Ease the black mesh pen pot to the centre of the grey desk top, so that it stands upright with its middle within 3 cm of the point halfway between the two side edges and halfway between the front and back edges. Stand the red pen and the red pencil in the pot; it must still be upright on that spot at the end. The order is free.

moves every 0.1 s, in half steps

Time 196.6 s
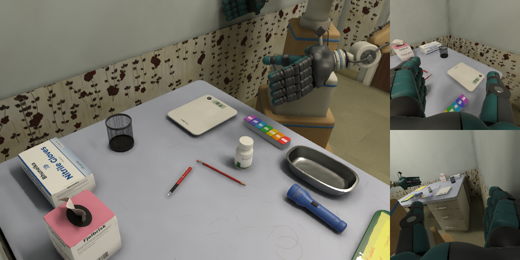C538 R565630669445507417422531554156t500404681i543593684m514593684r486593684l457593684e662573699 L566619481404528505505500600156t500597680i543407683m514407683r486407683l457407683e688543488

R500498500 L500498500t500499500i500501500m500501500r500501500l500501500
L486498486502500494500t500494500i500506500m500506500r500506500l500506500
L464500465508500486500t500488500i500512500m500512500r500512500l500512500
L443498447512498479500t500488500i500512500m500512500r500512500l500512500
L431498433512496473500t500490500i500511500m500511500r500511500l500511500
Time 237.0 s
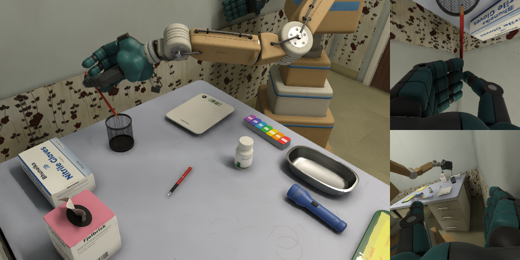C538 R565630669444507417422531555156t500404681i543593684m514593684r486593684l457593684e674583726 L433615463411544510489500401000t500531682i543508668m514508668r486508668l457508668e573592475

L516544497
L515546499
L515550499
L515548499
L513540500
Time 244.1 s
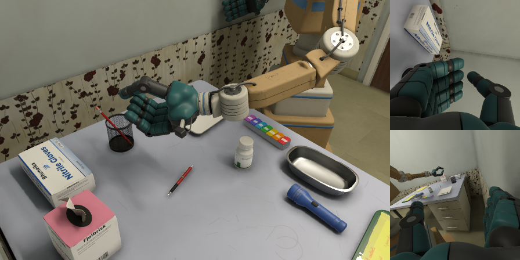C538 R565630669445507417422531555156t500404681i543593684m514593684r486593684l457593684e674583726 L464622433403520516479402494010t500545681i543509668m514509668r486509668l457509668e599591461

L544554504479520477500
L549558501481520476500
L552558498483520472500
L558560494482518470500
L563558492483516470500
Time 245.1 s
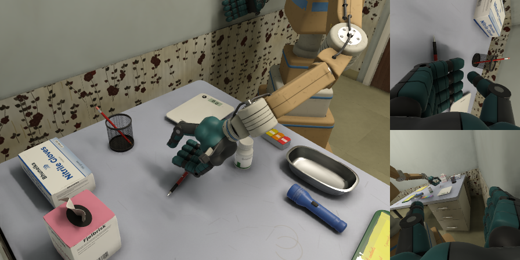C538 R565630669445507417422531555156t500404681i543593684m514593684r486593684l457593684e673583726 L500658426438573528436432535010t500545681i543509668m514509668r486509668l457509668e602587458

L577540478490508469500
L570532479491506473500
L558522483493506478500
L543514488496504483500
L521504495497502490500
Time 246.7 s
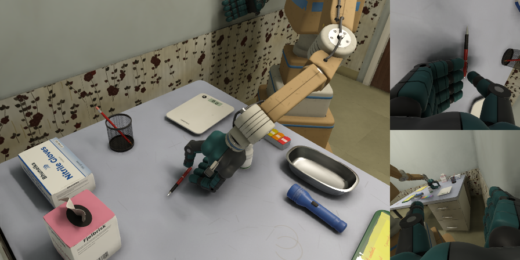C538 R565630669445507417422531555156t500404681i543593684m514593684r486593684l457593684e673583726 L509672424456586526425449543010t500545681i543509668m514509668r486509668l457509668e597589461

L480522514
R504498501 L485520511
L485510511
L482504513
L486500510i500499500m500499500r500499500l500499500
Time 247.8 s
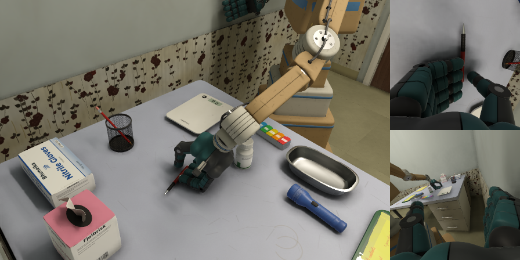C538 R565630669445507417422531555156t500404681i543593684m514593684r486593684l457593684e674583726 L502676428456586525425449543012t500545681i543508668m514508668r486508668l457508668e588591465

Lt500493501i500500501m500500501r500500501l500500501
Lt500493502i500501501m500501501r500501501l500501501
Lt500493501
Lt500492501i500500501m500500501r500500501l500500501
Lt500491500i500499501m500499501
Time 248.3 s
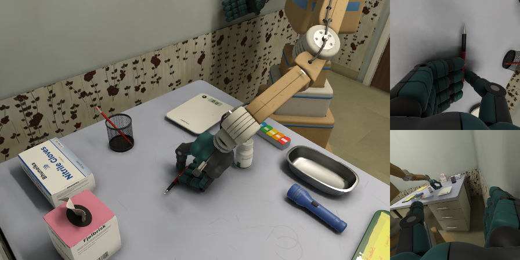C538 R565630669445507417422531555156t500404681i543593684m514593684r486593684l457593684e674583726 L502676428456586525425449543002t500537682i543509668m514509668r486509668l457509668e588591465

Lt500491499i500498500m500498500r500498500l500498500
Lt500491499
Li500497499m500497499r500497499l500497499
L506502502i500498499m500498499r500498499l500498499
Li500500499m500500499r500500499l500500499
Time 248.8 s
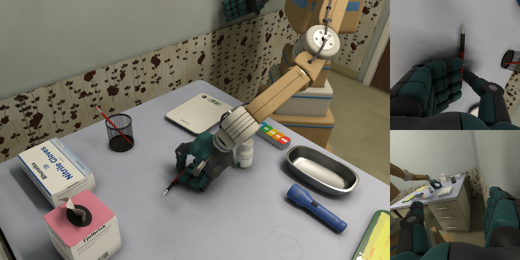C538 R565630669445507417422531555156t500404681i543593684m514593684r486593684l457593684e674583726 L502675428455586525426449543001t500533682i543506668m514506668r486506668l457506668e588591465

Li500502500m500502500r500502500l500502500
Lt500494499i500503500m500503500r500503500l500503500
Li500503500m500503500r500503500l500503500
Li500503500m500503500r500503500l500503500
Li500503500m500503500r500503500l500503500
L506500502
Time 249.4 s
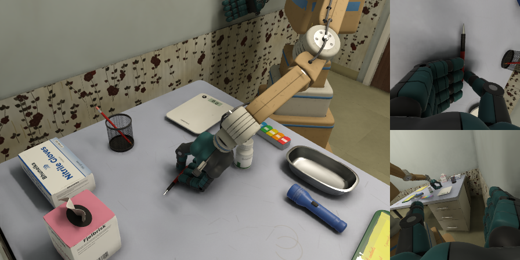C538 R565630669445507417422531554156t500404681i543593684m514593684r486593684l457593684e674583726 L502675428455586525426449543000t500534683i543509669m514509669r486509669l457509669e588591465

L504498501i500502499m500502499r500502499l500502499
Li500501498m500501498r500502498l500501498
L504496501i500500498m500500498r500500498l500500498
L504492501i500499499m500499499r500499499l500499499
L504484501
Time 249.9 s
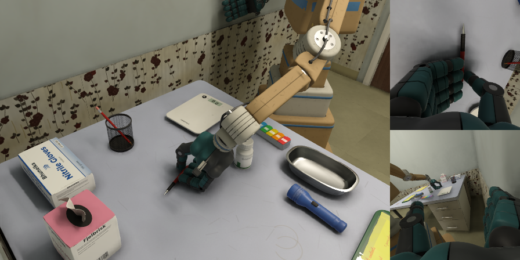C538 R565630669445507417422531555156t500404681i543593684m514593684r486593684l457593684e674583726 L502675428456586525425449543000t500534683i543508668m514508668r486508668l457508668e589591465

L504476501
L502466501i500502500m500502500r500502500l500502500
L501460503
L503460503i500504499m500504499r500504499l500504499
L501460503i500504498m500504498r500504498l500504498
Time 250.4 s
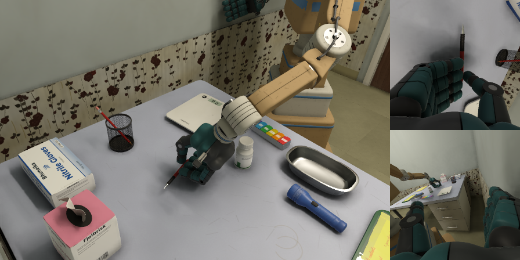C538 R565630669445507417422531555156t500404681i543593684m514593684r486593684l457593684e674583726 L503667428456586525425450543000t500533683i543508669m514508669r486508669l457508669e594588461

L501474503i500505497m500505497r500505497l500505497
hold
hold
hold
hold
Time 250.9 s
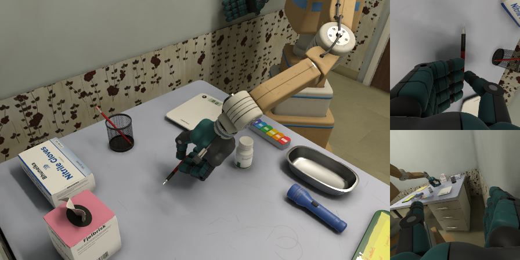C538 R565630669445507417422531555156t500404681i543593684m514593684r486593684l457593684e674583726 L503665428456586525425449543000t500535683i543510668m514510668r486510668l457510668e595587460

hold
hold
L504496500
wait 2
L501494503
hold
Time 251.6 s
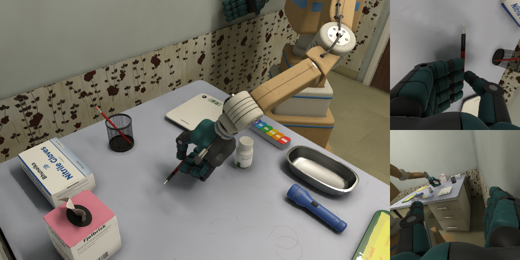C538 R565630669445507417422531555156t500404681i543593684m514593684r486593684l457593684e674583726 L503665428456586525425449543000t500535683i543510668m514510668r486510668l457510668e595587460

L494488504502494501500
L481476510508482501500
L468462516515474501500
L458454521518468503500
L448448523522460504500
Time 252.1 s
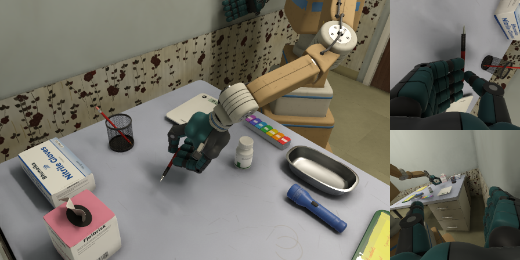C538 R565630669445507417422531555156t500404681i543593684m514593684r486593684l457593684e674583726 L496658431451583525419446523000t500535683i543510668m514510668r486510668l457510668e596586460

L441444525526454504500
L436442527531452503500
L431442530535452504500
L431444530537452505500
L431446530537452503500
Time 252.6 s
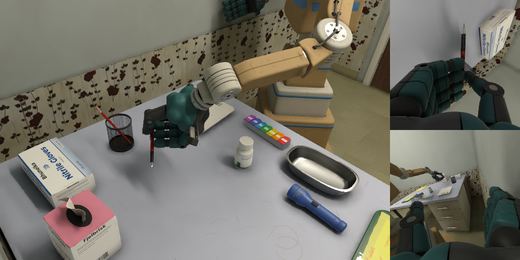C538 R565630669445507417422531555156t500404681i543593684m514593684r486593684l457593684e674583726 L477643438438575524422445469000t500535683i543510668m514510668r486510668l457510668e592585460

L433448530539454504500
L433452530540454507500
L433456530541456505500
L433458530543458505500
L433460530545460506500
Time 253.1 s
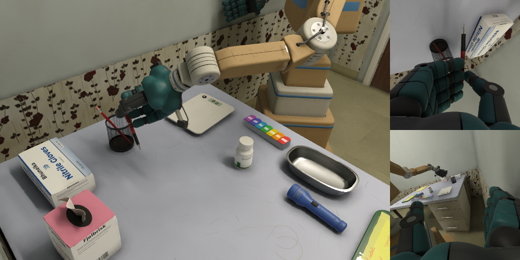C538 R565630669445507417422531555156t500404681i543593684m514593684r486593684l457593684e674583726 L458631447426563523447466422000t500535683i543510668m514510668r486510668l457510668e583586465

L434466528545460506500
L436468529543462505500
L441472527541468505500
L450476524538472506500
L458480521532476506500
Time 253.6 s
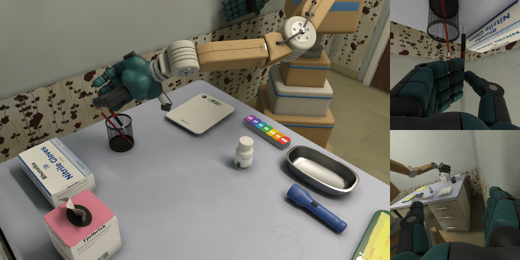C538 R565630669445507417422531555156t500404681i543593684m514593684r486593684l457593684e674583726 L440623454417551521478503403000t500535683i543510668m514510668r486510668l457510668e572588472

L466484517525482503500
L474490514520486503500
L484492509514492503500
hold
hold
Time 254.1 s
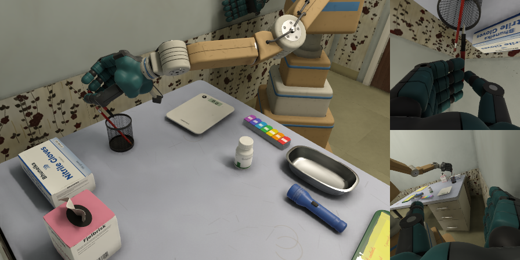C538 R565630669445507417422531555156t500404681i543593684m514593684r486593684l457593684e674583726 L433621457414547520488519403000t500535683i543510668m514510668r486510668l457510668e567588476

hold
hold
L510514502
L516534502
L521546501
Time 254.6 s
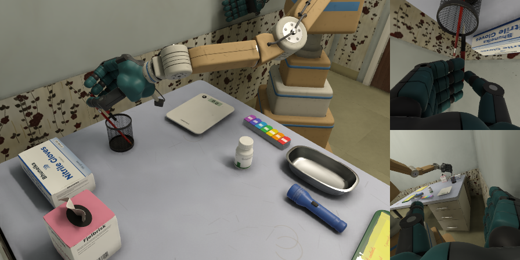C538 R565630669445507417422531555156t500404681i543593684m514593684r486593684l457593684e674583726 L435626457414547520488519403000t500535683i543510668m514510668r486510668l457510668e568590476

L519548501499498502500
L516548502
L515542501
L513534500
L512530502
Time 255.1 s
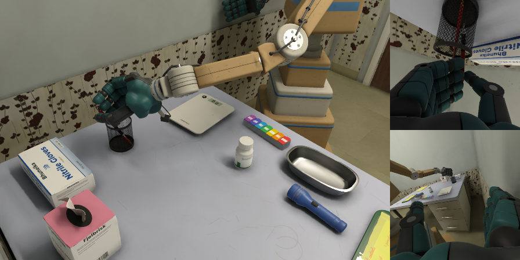C538 R565630669445507417422531555156t500404681i543593684m514593684r486593684l457593684e674583726 L439639457413546519488519402000t500535683i543510668m514510668r486510668l457510668e571595478

L509522504
L508514501
L506504500
hold
hold
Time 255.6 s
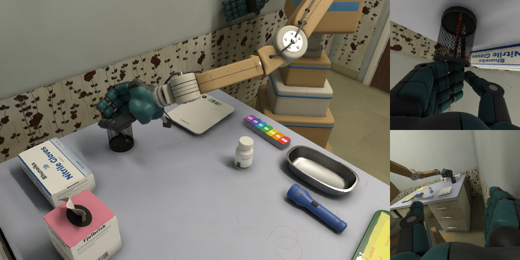C538 R565630669445507417422531555156t500404681i543593684m514593684r486593684l457593684e674583726 L440643457413546519489519402000t500535683i543510668m514510668r486510668l457510668e571596479

Lt500509500i500495504m500495504r500495504l500495504
Lt500512501i500493505m500493505r500493505l500493505
Lt500514501
Lt500512500i500495503m500495503r500495503l500495503
Lt500510499i500498502m500498502r500498502l500498502
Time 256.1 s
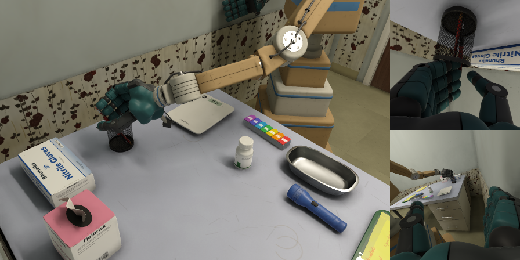C538 R565630669445507417422531555156t500404681i543593684m514593684r486593684l457593684e674583726 L440643457413546519489519402018t500547684i543503673m514503673r486503673l457503673e571596479

Lt500509499i500499502m500499502r500499502l500499502
Lt500509499
Lt500509499i500499502m500499502r500499502l500499502
Lt500508498
hold
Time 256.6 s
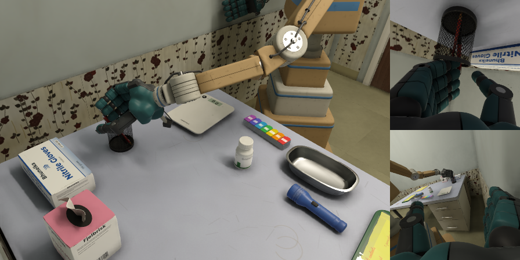C538 R565630669445507417422531555156t500404681i543593684m514593684r486593684l457593684e674583726 L440643457413546519489519402031t500558682i543501676m514501676r486501676l457501676e571596479

Lt500501499
Lt500498499i500500499m500500499r500500499l500500499
L504492501t500496499
L511476506
L521458512t500497499i500499500m500499500r500499500l500499500
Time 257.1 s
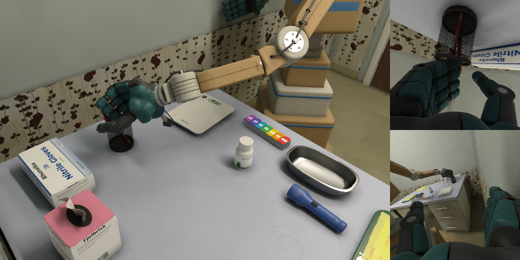C538 R565630669445507417422531555156t500404681i543593684m514593684r486593684l457593684e674583726 L440642457413546519489519402030t500557681i543501675m514501675r486501675l457501675e573596477

L533448519
L540446526
L538450525
L533458521
L518476513
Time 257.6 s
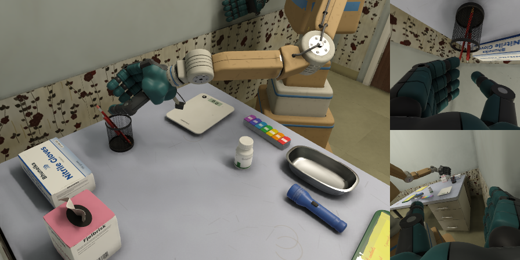C538 R565630669445507417422531554156t500404681i543593684m514593684r486593684l457593684e674583726 L450629462413546518489518402029t500555680i543500676m514500676r486500676l457500676e588596468

L506490507
hold
hold
L504498501500496489500t500484500i500474507m500474507r500474507l500474507
L507500505500492478500t500490500i500464508m500464508r500464508l500464508
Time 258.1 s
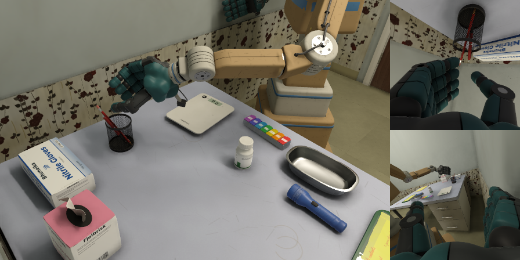C538 R565630669445507417422531555156t500404681i543593684m514593684r486593684l457593684e674583726 L451629463415549518490519402032t500553680i543495678m514495678r486495678l457495678e589595467

L507500505499488474500t500497500i500460506m500460506r500460506l500460506
L507504505499484470500t500508500i500474503m500474503r500474503l500474503
L507502505497482469500t500514500i500473500m500473500r500473500l500473500
L507502505497482467500t500518500i500476500m500476500r500476500l500476500
L507504503497480467500t500520499i500477499m500477499r500477499l500477499
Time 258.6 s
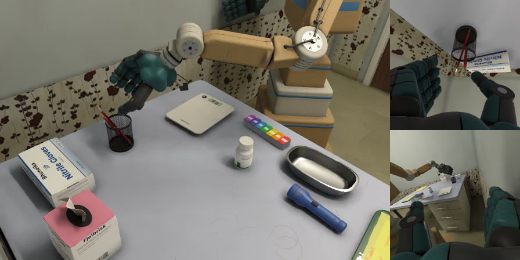C538 R565630669445507417422531555156t500404681i543593684m514593684r486593684l457593684e674583726 L452631464430571505510517402087t500558681i543445684m514445684r486445684l457445684e580593470

L507504505497480469500t500519500i500481500m500481500r500481500l500481500
L508504507497480469500
L508506507495480468500i500494500m500494500r500494500l500494500
L507506505494482470500
L504504506495484474500
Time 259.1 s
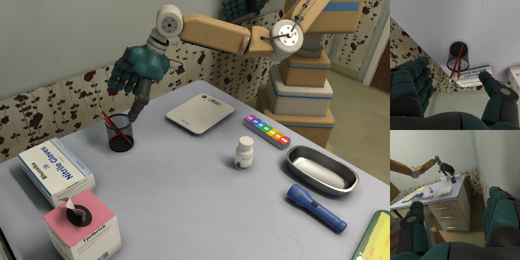C538 R565630669445507417422531555156t500404681i543593684m514593684r486593684l457593684e674583726 L454634464454588490532506406123t500575681i543427684m514427684r486427684l457427684e565592480

L504502506497486480500
L505502504497490484500
hold
L504496501499498497500
hold
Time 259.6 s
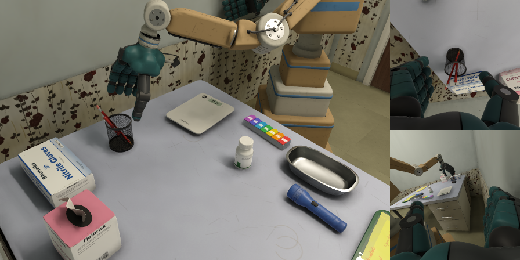C538 R565630669445507417422531555156t500404681i543593684m514593684r486593684l457593684e674583726 L455635465466593485540500408124t500576681i543427684m514427684r486427684l457427684e558589486

hold
hold
L502498501
hold
L503500499
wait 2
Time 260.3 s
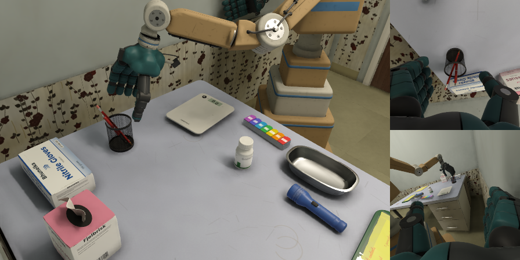C538 R565630669445507417422531554156t500404681i543593684m514593684r486593684l457593684e674583726 L455635465466593485540500408124t500576681i543427684m514427684r486427684l457427684e558590486

L502496501
hold
L496506499t500496500i500504500m500504500r500504500l500504500
L486524492
L480538490i500504500m500504500r500504500l500504500
L481538493t500499500i500499500m500499500r500499500l500499500
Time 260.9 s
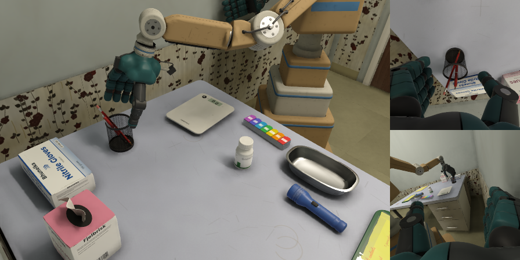C538 R565630669445507417422531555156t500404681i543593684m514593684r486593684l457593684e674583726 L451642463467593485540500408117t500573681i543430684m514430684r486430684l457430684e555589489

L491528496t500498500i500501500m500501500r500501500l500501500
Lt500499500i500502500m500502500r500502500l500502500
Li500500499m500500499r500500499l500500499
Lt500495500i500502500m500502500r500502500l500502500
Lt500499500i500500499m500500499r500500499l500500499
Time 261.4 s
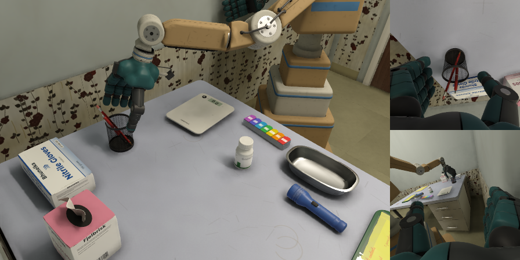C538 R565630669445507417422531554156t500404681i543593684m514593684r486593684l457593684e674583726 L450645463466593485540500408114t500571681i543431683m514431683r486431683l457431683e554589490

L496510499t500496500i500502500m500502500r500502500l500502500
L489530494i500505500m500505500r500505500l500505500
L486542492t500491499i500510500m500510500r500510500l500510500
L485542494t500489500i500513500m500513500r500513500l500513500
L489534494t500488500i500513500m500513500r500513500l500513500
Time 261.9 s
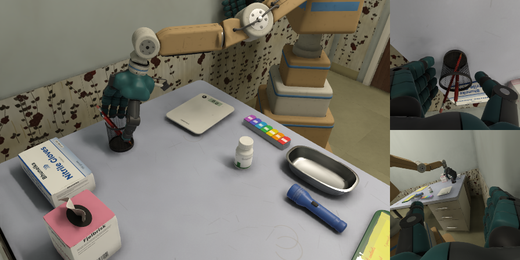C538 R565630669445507417422531555156t500404681i543593684m514593684r486593684l457593684e674583726 L446655461467593485540500408095t500563680i543442683m514442683r486442683l457442683e548585495

L495524496t500488500i500512500m500512500r500512500l500512500
L498512499t500488500i500512500m500512500r500512500l500512500
L502502501t500488500i500505500m500505500r500505500l500505500
Lt500495500i500505500m500505500r500505500l500505500
Lt500499500i500501500m500501500r500501500l500501500
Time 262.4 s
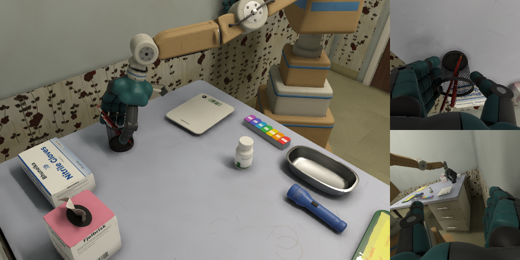C538 R565630669445507417422531555156t500404681i543593684m514593684r486593684l457593684e674583726 L445658460466593485540500408073t500552680i543454683m514454683r486454683l457454683e544581499

Lt500496500i500502500m500502500r500502500l500502500
Lt500492499i500503500m500503500r500503500l500503500
Lt500491499
Lt500490499i500504500m500505500r500505500l500504500
L506492502i500505499l500505499
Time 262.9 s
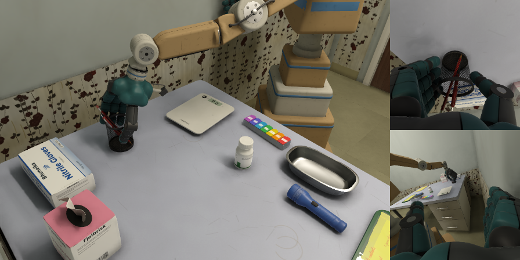C538 R565630669445507417422531555156t500404681i543593684m514593684r486593684l457593684e674583726 L445658460466593485540500408071t500551680i543454684m514454684r486454684l457454684e544581499

L506478502
L506462502
L507454503
L507456503
L506472502
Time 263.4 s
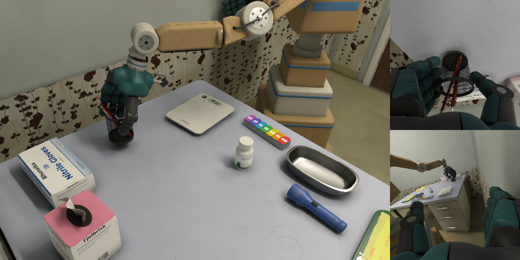C538 R565630669445507417422531554156t500404681i543593684m514593684r486593684l457593684e674583726 L446649460466593485540500408071t500551680i543454684m514454684r486454684l457454683e548584495

hold
hold
hold
L504494501
hold
L514494490500496500500
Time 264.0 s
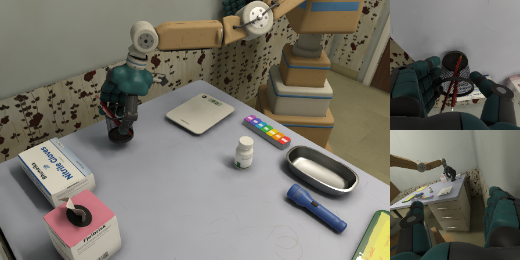C538 R565630669445507417422531554156t500404681i543593684m514593684r486593684l457593684e674583726 L446649460466593485540500409071t500551680i543454684m514454684r486454684l457454683e548583495

L534494472500490500500
L556496455503486499500
L568496444503482499500
L573494438503478499500
L575496436501478498500
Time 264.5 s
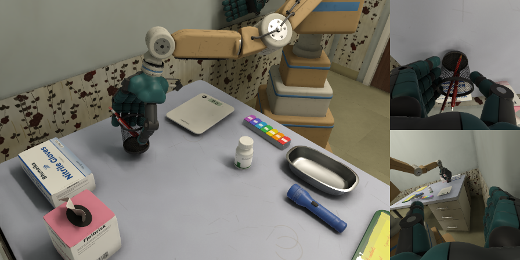C538 R565630669445507417422531554156t500404681i543593684m514593684r486593684l457593684e674583726 L462649446470593481555500417071t500551680i543454684m514454684r486454684l457454683e560589483

L576496435501478498500
L575496436501478498500
L575494436501478498500
L575494436501476498500
L576494435501476498500
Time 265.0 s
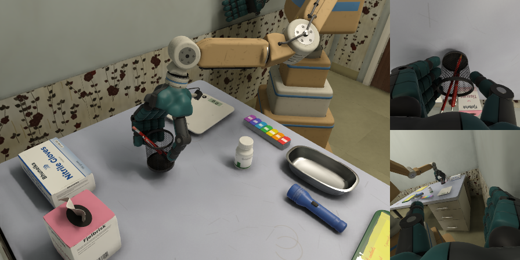C538 R565630669445507417422531554156t500404681i543593684m514593684r486593684l457593684e674583726 L482649427476594476572500431071t500551680i543454684m514454684r486454684l457454683e575589471

L576494435500478500500
L575494436498478499500
L577494437498478499500
L575494436498478499500
L575494436498478499500
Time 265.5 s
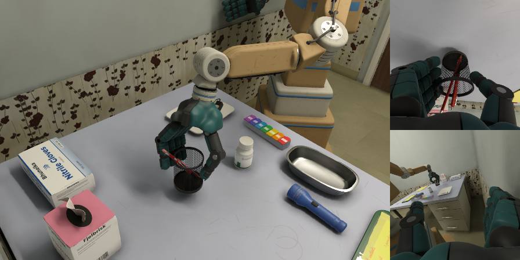C538 R565630669445507417422531555156t500404681i543593684m514593684r486593684l457593684e674583726 L502649408482594470585500448071t500551680i543454684m514454684r486454684l457454683e589584461

L575494436498478499500
L577494437498476499500
L575494436497476501500
L575494436497478501500
L575496438496480500500
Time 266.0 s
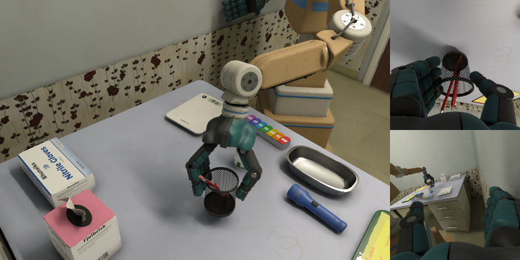C538 R565630669445507417422531555156t500404681i543593684m514593684r486593684l457593684e674583726 L523649389489593466595500468071t500552680i543454684m514454684r486454684l457454683e600577455

L571498441496480500500
L557510455497484501500
L535528475498490499500
L514536490498494499500
L504530500
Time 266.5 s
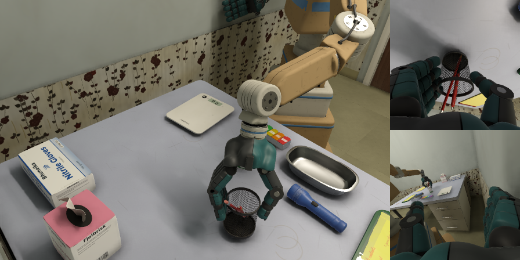C538 R565630669445507417422531555156t500404681i543593684m514593684r486593684l457593684e674583726 L533656380492593464598500479071t500551680i543454683m514454684r486454684l457454683e602578455

L501518503
hold
hold
hold
L503494503
hold
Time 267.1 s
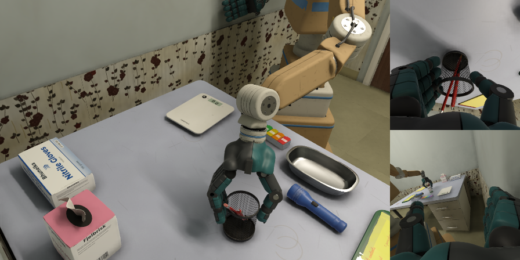C538 R565630669445507417422531555156t500404681i543593684m514593684r486593684l457593684e673583726 L533658380492593463598499478071t500551680i543454683m514454684r486454684l457454683e601580455

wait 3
L501492503
hold
hold
L502494501
hold
Lt500493500i500503500m500504500r500504500l500503500
Lt500498500i500501500m500501500r500501500l500501500
Lt500501500i500499500m500499500r500499500l500499500
Lt500501500i500499500m500499500r500499500l500499500
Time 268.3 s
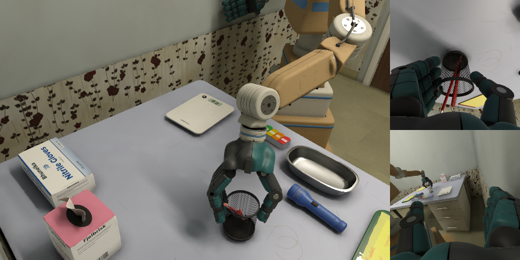C538 R565630669445507417422531555156t500404681i543593684m514593684r486593684l457593684e674583726 L533658380492593463598500478073t500553680i543454684m514454684r486454684l457454684e601579455

Lt500502500i500498500m500498500r500498500l500498500
Lt500502500i500497500m500497500r500497500l500497500
Lt500506500i500493500m500493500r500492500l500493500
Lt500511500i500488500m500488500r500487500l500488500
Lt500515500i500484500m500484500r500484500l500484500
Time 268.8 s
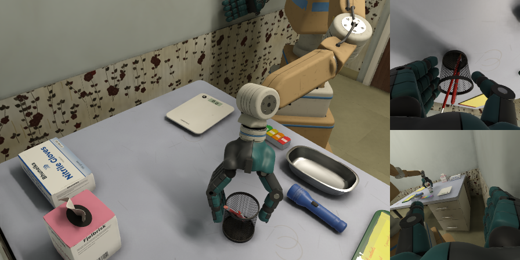C538 R565630669445507417422531555156t500404681i543593684m514593684r486593684l457593684e674583726 L533658380492593463598499478085t500558680i543446684m514446684r486446684l457446684e601579455

Lt500518500i500483500m500483500r500483500l500483500
Lt500516500i500485500m500485500r500485500l500485500
Lt500510500
hold
hold
